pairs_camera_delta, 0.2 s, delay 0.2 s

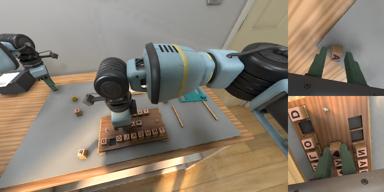R -68 104 382, 0 68 73, -20 -72 67, 17. L -478 -54 547, 0 69 73, 65 55 -52, 34. Base. Head 0 47. Camera 1224, 0 -68 -73

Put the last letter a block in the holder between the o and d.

R: position x=+0 y=+7 z=+7 rotation rx=+0.1 ry=+0.0 rz=+0.0 grip=-17 | L: position x=+1 y=+2 z=+3 rotation rx=+0.1 ry=+0.0 rz=+0.0 grip=-34 | head pan=-0.1 tilt=+0.0
